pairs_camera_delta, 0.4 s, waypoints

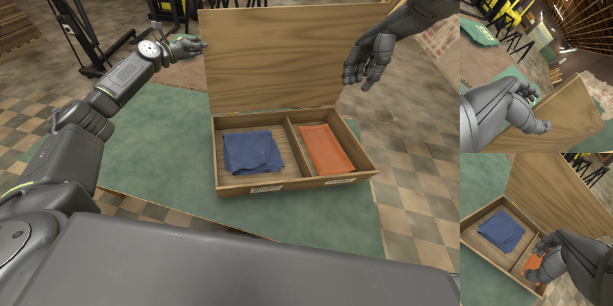R 258 -144 310, 3 79 62, -9 -61 78, 33, tips 12 16 105, 18 62 106, 4 63 105, -11 63 102, -23 65 92. L -92 -402 560, 99 -10 6, 11 72 -69, 48, tips 12 -9 104, 18 -69 105, 3 -70 105, -11 -70 102, -23 -72 92. Base. Head 8 58. Camera 675, 0 -53 -85

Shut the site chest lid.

R: position x=-1 y=+0 z=-1 thumb thumb_x=+0 thumb_y=+0 thumb_z=+0 middle middle_x=+0 middle_y=+0 middle_z=+0 ring ring_x=+0 ring_y=+0 ring_z=+0 little little_x=+0 little_y=+0 little_z=+0 | L: position x=+6 y=+0 z=+0 rotation rx=+0.0 ry=+0.0 rz=-0.1 grip=-1 thumb thumb_x=+0 thumb_y=-2 thumb_z=+0 index index_x=+0 index_y=+1 index_z=+0 middle middle_x=+0 middle_y=+1 middle_z=+0 ring ring_x=+0 ring_y=+1 ring_z=+0 little little_x=+0 little_y=+2 little_z=+0 | base forward=+0 left=+0 turn_left=+0.0
